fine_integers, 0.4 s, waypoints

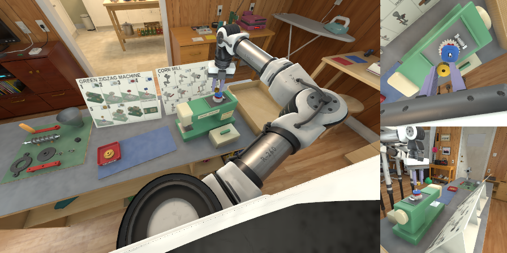R 710 -300 279, 0 1 -100, -34 -94 -1, 24. Base. Camera 241 -21 671, 57 -17 -80, -29 -96 0
70954,-30036,27917,-30845,5380,-3,2428,0,0,0

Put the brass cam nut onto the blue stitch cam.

71799,-32303,27215,-30915,5355,-72,5,0,4,1
